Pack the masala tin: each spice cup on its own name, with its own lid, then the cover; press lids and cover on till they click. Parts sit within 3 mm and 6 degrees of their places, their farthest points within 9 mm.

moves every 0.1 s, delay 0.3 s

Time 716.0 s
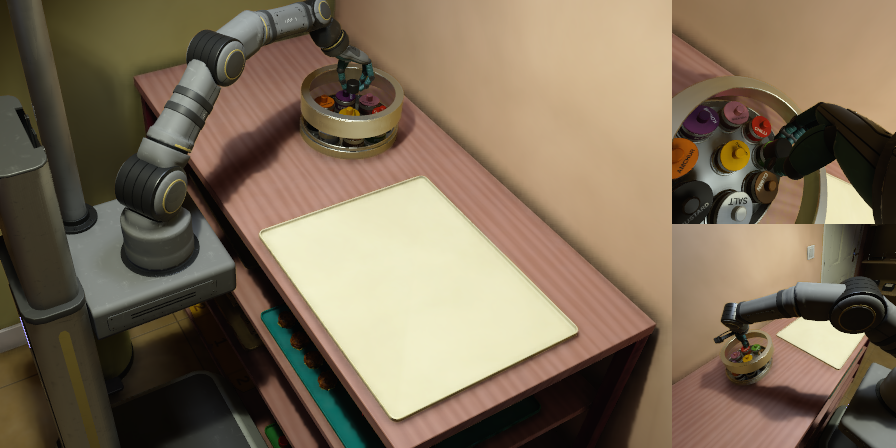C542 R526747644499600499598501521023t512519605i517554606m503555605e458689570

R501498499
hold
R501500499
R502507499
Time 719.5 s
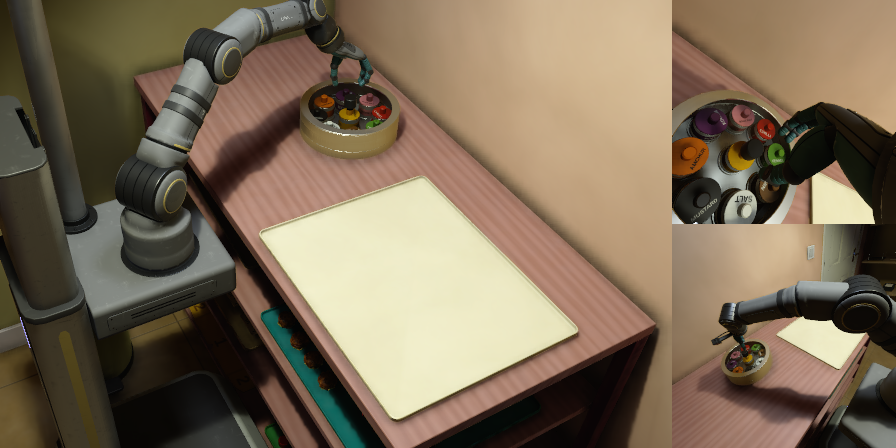C542 R522743643500600500597500523052t513505604i518571605m503570605e457688569

hold
hold
hold
R501499500500500500500
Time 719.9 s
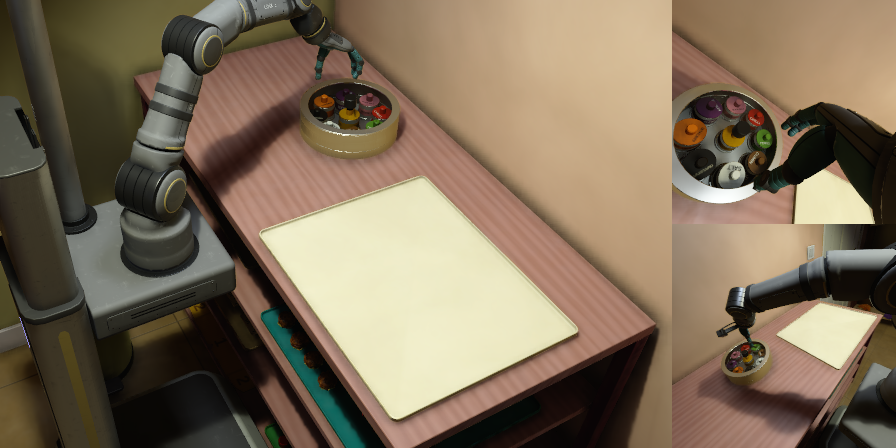C542 R516734634500600500597500524070t513498604i518581606m503580605e450677559

hold
hold
hold
R501499499
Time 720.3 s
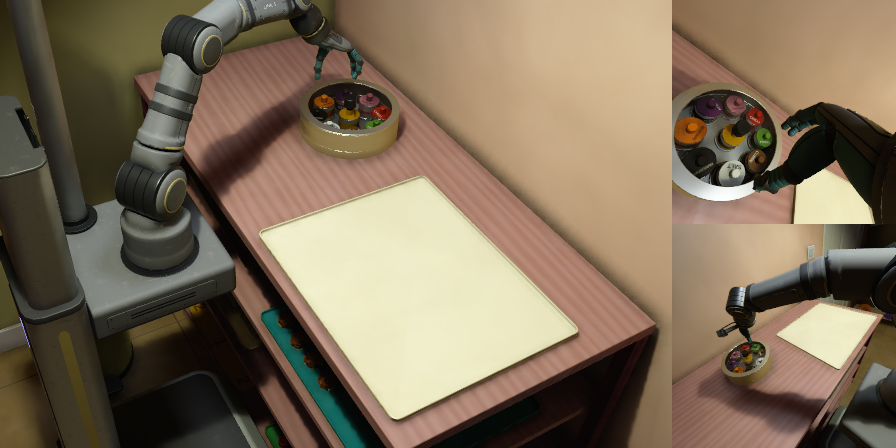C542 R515734634500600500597500523070t513497604i518581606m503580605e450677559

hold
hold
hold
hold
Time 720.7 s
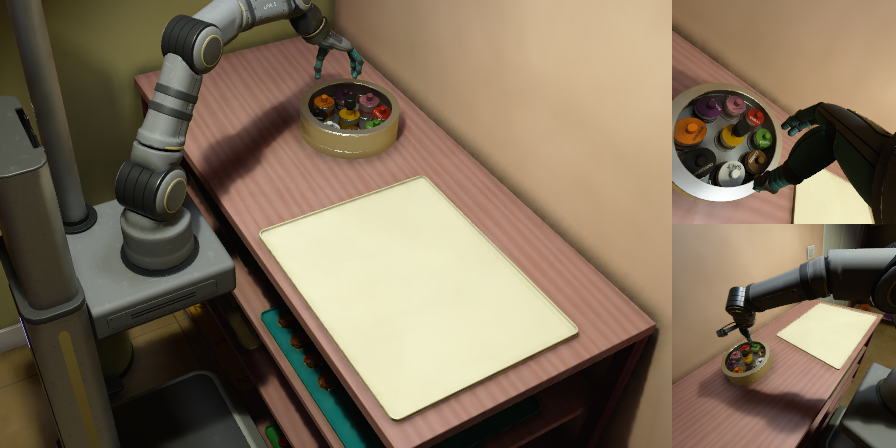C542 R516734634500600499597500523070t513497604i518581606m503580605e450677559

done
